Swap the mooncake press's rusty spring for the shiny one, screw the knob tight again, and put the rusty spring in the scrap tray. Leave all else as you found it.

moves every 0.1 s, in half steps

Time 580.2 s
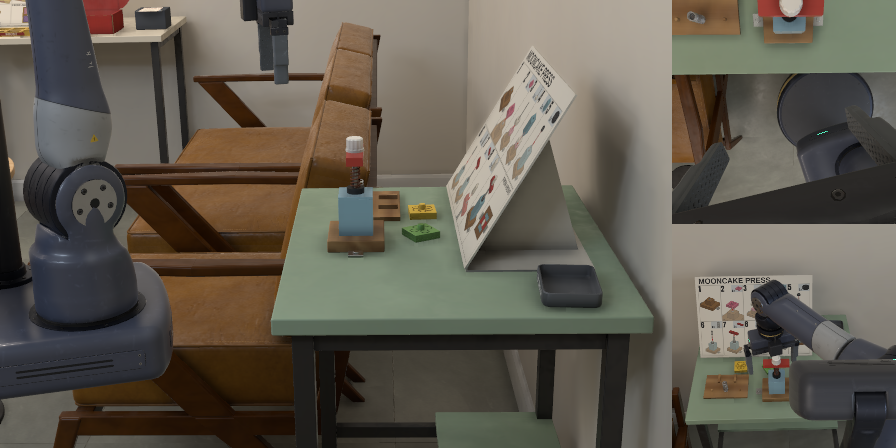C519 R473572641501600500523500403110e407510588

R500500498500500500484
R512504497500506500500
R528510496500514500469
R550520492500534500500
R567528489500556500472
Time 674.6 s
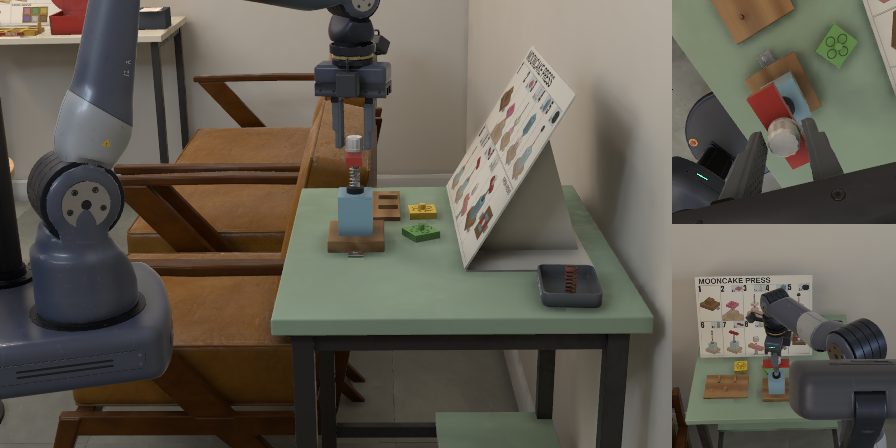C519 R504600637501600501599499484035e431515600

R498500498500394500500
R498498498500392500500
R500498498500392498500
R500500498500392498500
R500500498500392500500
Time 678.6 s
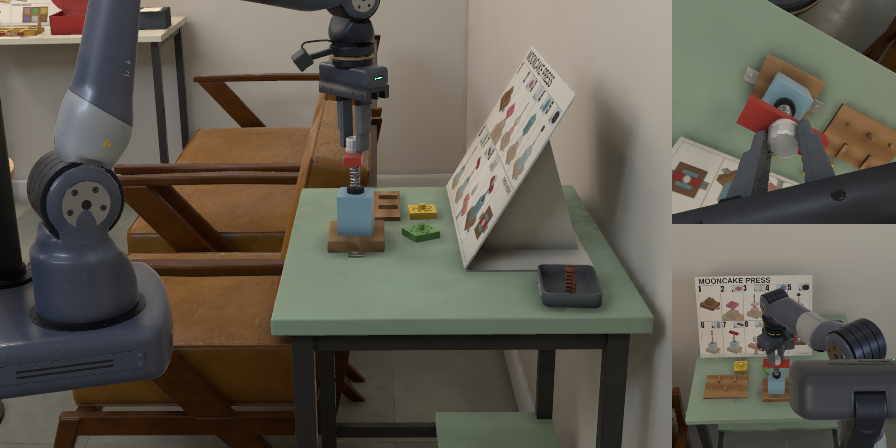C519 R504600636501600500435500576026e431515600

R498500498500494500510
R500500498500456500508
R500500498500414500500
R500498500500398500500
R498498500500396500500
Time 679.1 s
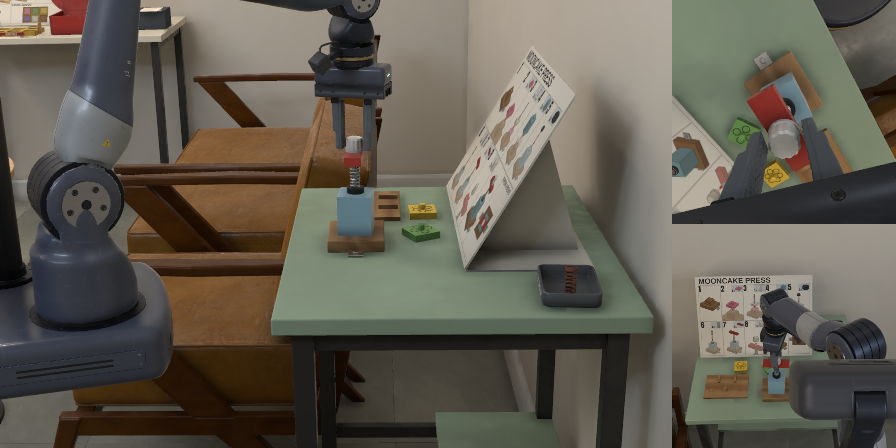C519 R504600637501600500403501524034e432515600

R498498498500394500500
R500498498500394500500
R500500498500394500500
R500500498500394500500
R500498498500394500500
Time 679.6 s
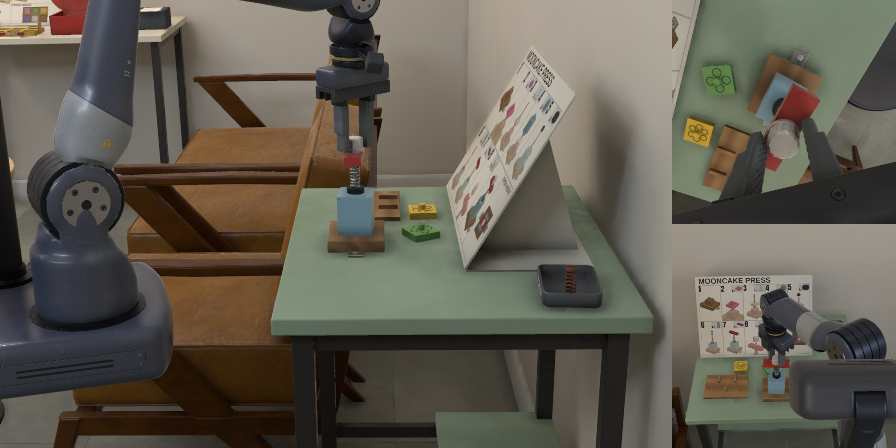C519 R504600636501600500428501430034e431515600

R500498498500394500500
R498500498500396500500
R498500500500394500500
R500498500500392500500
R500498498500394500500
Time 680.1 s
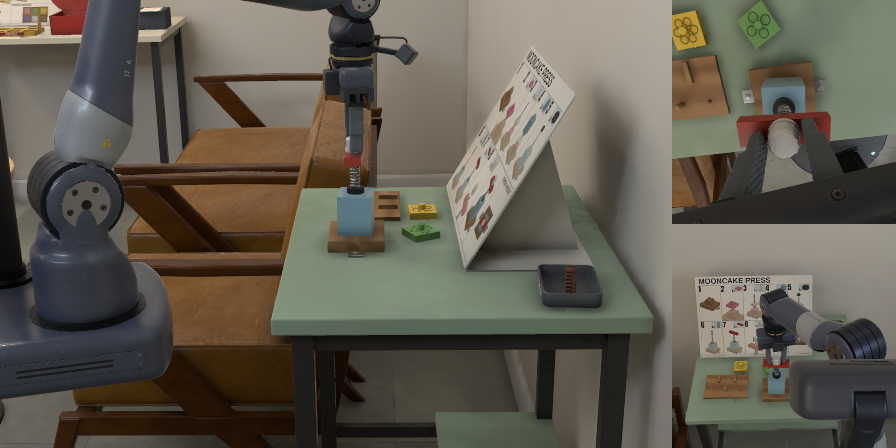C519 R504600637501600500521500402034e432515600

R498500498500396500500
R498500498500394500500
R500498498500392500500
R500498498500394500500
R500500498500396500500
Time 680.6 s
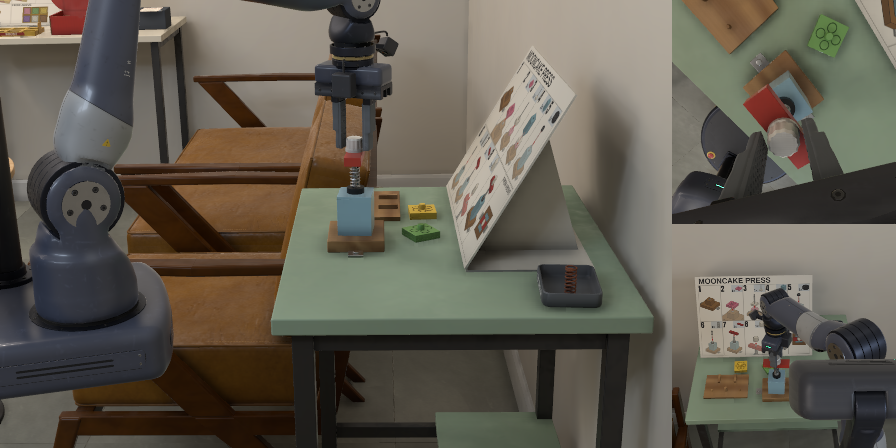C519 R504600636501600500590499456034e432515600

R500500498500396500500
R500498498500394500500
R498498500500408498484
R498500500500478498500
R498500498500554500500
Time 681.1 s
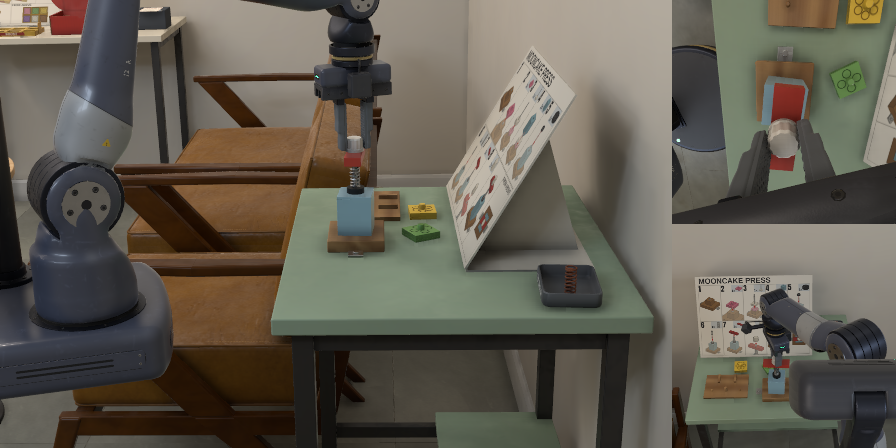C519 R503600637502600500598498521026e431515600

R500500498500588500500
R500500498500596500500
R500500498500596500500
R500500498500594500490
R500500498500594500500
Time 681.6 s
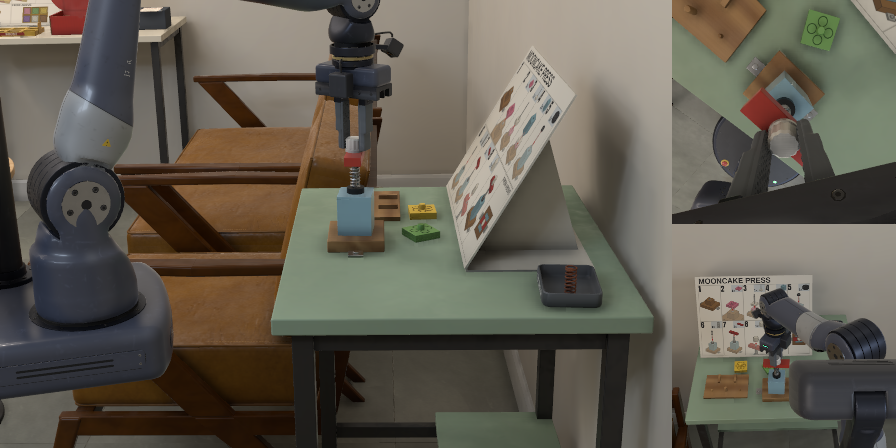C519 R504600637501600500578499437026e432515600

R498500498500596500500
R498500498500596500500
R498500498500594500500
R500500498500594500500
R500500498500594500500
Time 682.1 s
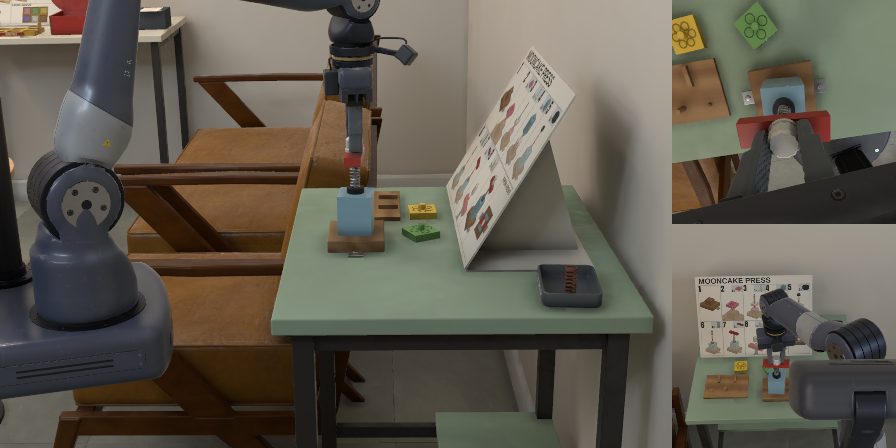C519 R504600637501600500498500400026e432515600

R500500498500594500500
R498500498500592500500
R498500498500578500500
R498500498500562500500
R500500498500558500500
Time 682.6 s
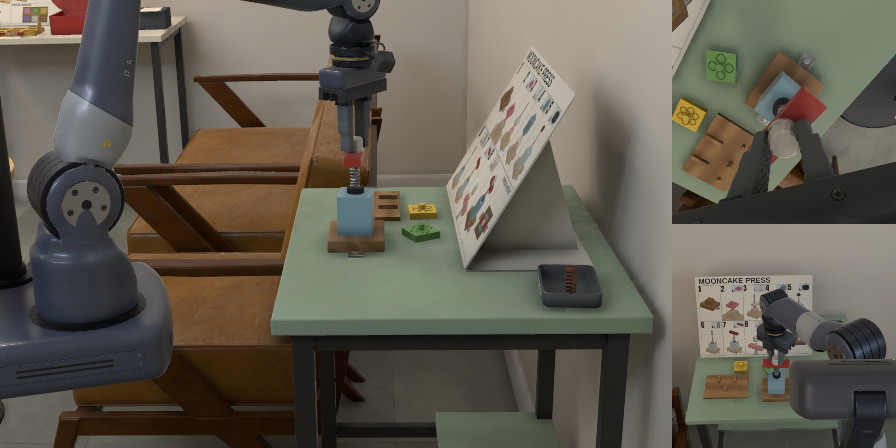C519 R504600637501600500431501427026e432515600

R500500498500556500500
R498500498500556500500
R498500498500556500500
R498500498500554500500
R500500498500556500500
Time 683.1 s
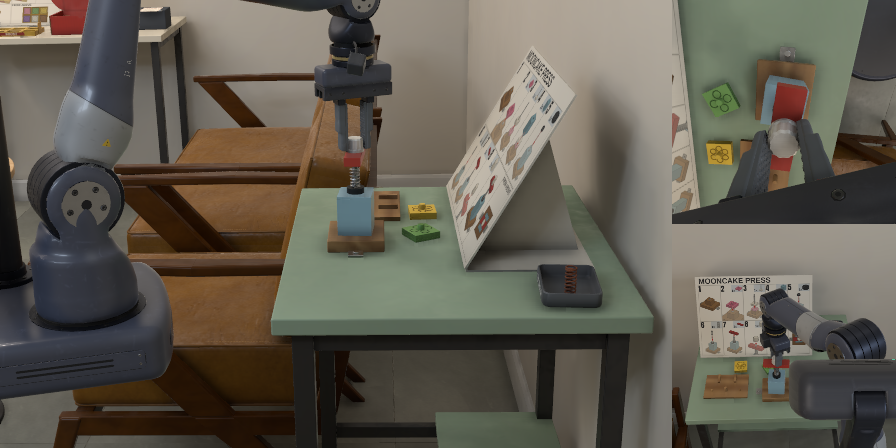C519 R504600637501600500406501467026e432515600

R500500498500556500500
R498500498500556500500
R498500498500556500500
R498500498500556500500
R500498498500488500500
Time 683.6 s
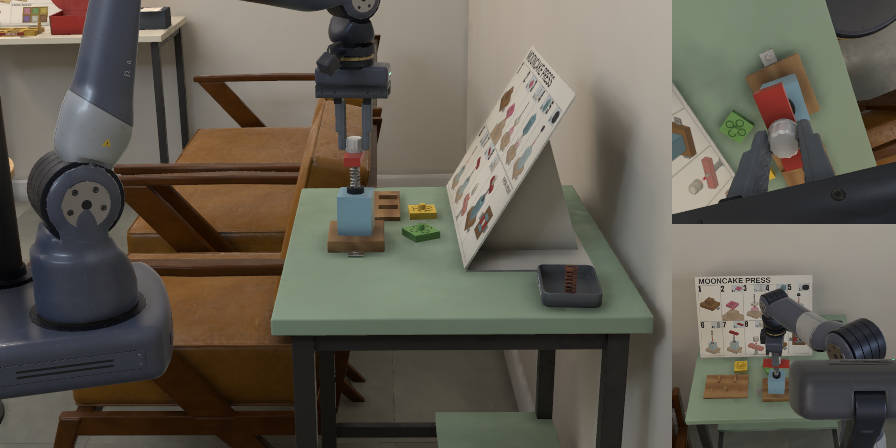C519 R503600637501600500401501516026e432515600

hold
hold
hold
hold
R498498498500500500518
hold
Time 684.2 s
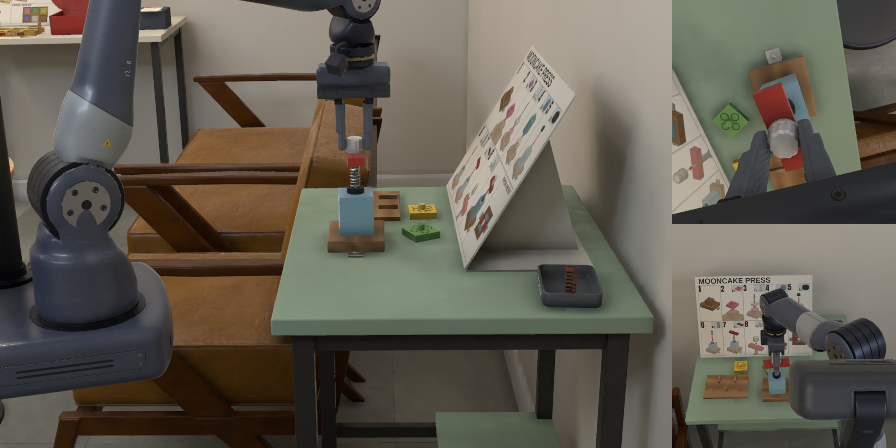C519 R504600636501600500400501503032e432515600

hold
R500500500
R500496500
R500478498
R498458498
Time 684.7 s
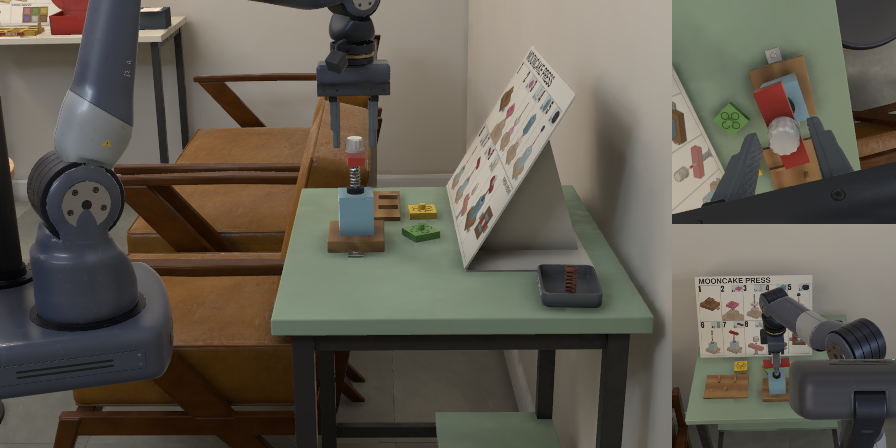C519 R504598637501600500400501503044e431515600

R492436499
R482426499
R458430501
R438444502
R426464501
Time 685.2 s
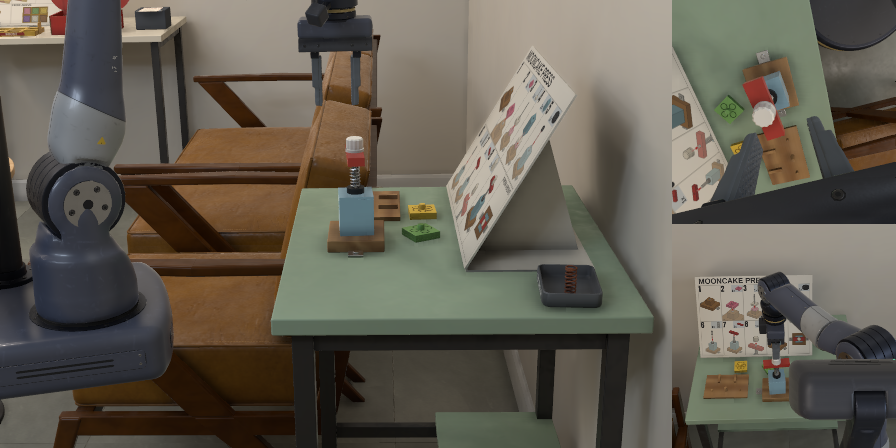C519 R497583637501600500400501503044e421512596

R428486501
R450504502
R472516500
hold
hold
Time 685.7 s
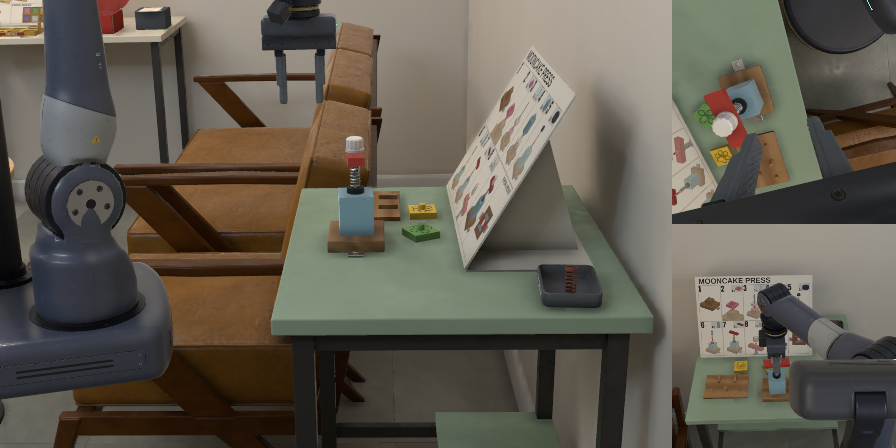C519 R483582638501600500400501503044e413510592

hold
hold
R500500500
hold
hold
R500500498
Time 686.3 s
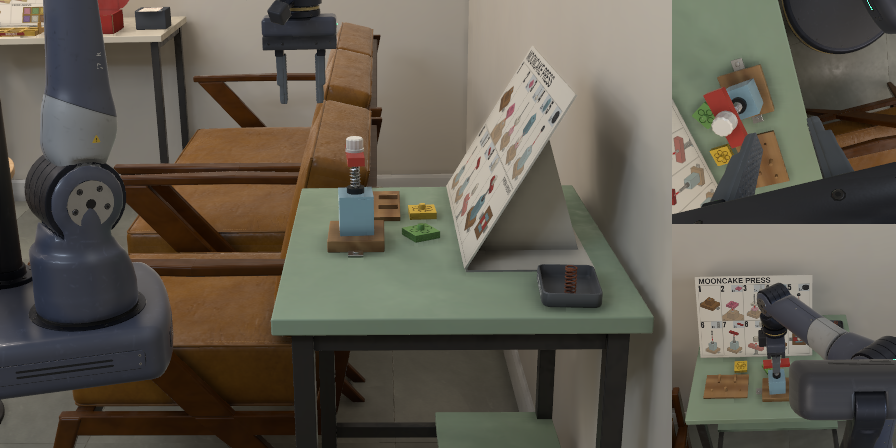C519 R484582638501600500400501503044e413510592

hold
hold
hold
hold
hold
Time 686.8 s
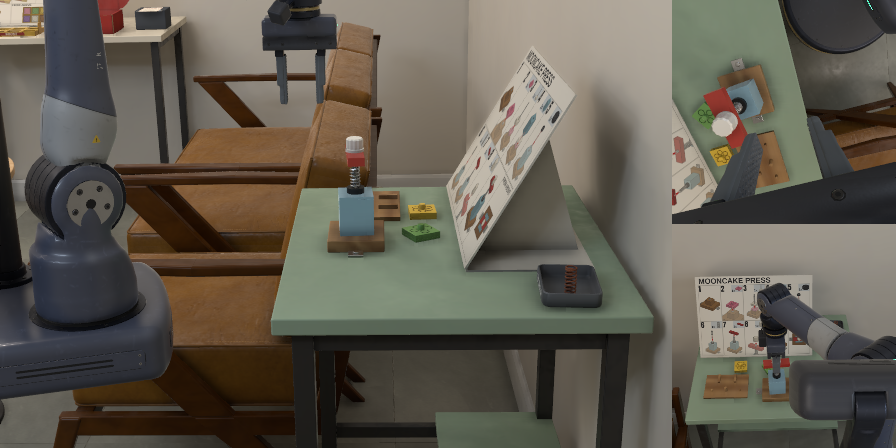C519 R484582638501600500400501503044e413510592

done
